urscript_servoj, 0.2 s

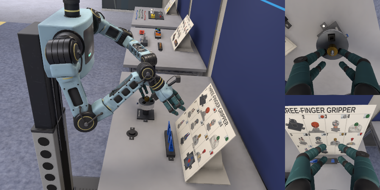R joints 7 2 -17 125 -8 -90 106, 519 -151 261, 69 0 -73, 0 -100 0, 28, tips 19 -22 131, 19 22 131, -19 22 131, -19 -22 131. L joints 47 46 -73 114 51 -91 29, 403 174 127, 7 10 -99, -82 58 0, 35, tips 18 25 131, 19 -26 131, -19 -25 131, -19 25 131. Torso joints 872. Base. Camera 341 -1059 837, 2 87 -50, 100 1 6
servoj([0.1309, 0.0353, -0.3039, 2.1797, -0.1465, -1.5648, 1.8431]) # right
rq_move(191) # right
set_thumb([0.019, -0.022, 0.131]) # right
set_index([0.019, 0.022, 0.131]) # right
set_middle([-0.019, 0.022, 0.131]) # right
set_ring([-0.019, -0.022, 0.131]) # right
servoj([0.8280, 0.7963, -1.2762, 1.9813, 0.8976, -1.5927, 0.5053]) # left
rq_move(175) # left
set_thumb([0.018, 0.025, 0.131]) # left
set_index([0.019, -0.026, 0.131]) # left
set_middle([-0.019, -0.025, 0.131]) # left
set_ring([-0.019, 0.025, 0.131]) # left
set_torso([0.872])
set_base([0.000, 0.000, 0.0000])

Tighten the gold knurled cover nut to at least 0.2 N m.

servoj([0.1319, 0.0350, -0.3039, 2.1801, -0.1465, -1.5661, 1.8428]) # right
set_index([0.019, 0.022, 0.130]) # right
set_middle([-0.019, 0.023, 0.131]) # right
servoj([0.7537, 0.7583, -1.1772, 1.9561, 0.9150, -1.6962, 1.1119]) # left
rq_move(174) # left
